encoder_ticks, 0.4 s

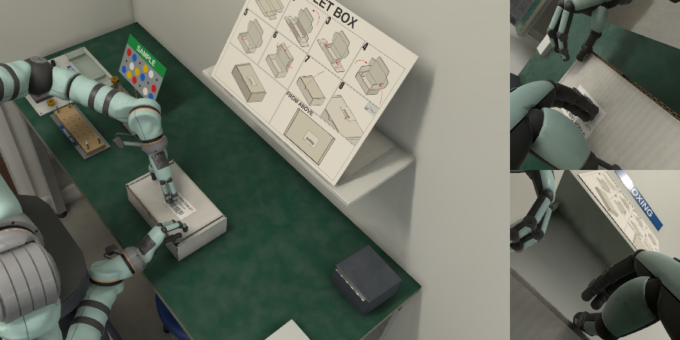R joints -8 16 -43 105 -89 -55 120, 398 -110 89, 88 -4 -47, 47 -2 88, 13, tips 13 27 104, 18 53 106, 4 53 105. L joints 59 36 -65 90 -116 69 123, 438 31 86, 1 9 -100, 7 99 9, 68, tips 13 1 105, 17 -79 105, 4 -81 105. Torso joints 294. Base. Camera 11 -763 1216, 45 47 -76, 77 -63 6
1960,2232,1557,3242,1040,1418,3411,13,13,27,104,18,53,106,4,53,105,2720,2458,1310,3070,734,2833,3445,68,13,1,105,17,-79,105,4,-81,105,294,0,0,2048

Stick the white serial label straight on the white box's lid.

1964,2231,1557,3234,1038,1417,3417,23,13,16,106,18,53,106,4,53,105,2719,2442,1304,3050,732,2829,3440,66,13,0,105,18,-79,105,3,-78,105,294,0,0,2048
